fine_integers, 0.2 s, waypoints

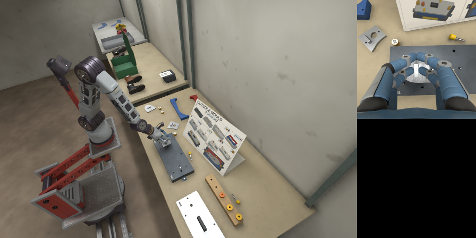R 695 -262 87, 56 -1 -83, 0 -100 1, 0, tips 18 -6 146, 18 7 146, -18 11 147, -18 -13 147. Base. Camera 529 -1062 1035, 23 68 -69, 90 -42 -11
69508,-26209,8664,29933,14,9225,0,1842,-621,14578,1842,663,14597,-1842,1121,14666,-1842,-1328,14668,0,0,0

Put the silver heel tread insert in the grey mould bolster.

69464,-26183,8365,29915,75,9219,2,1842,-357,14452,1842,298,14468,-1842,554,14466,-1842,-769,14484,4,-20,0
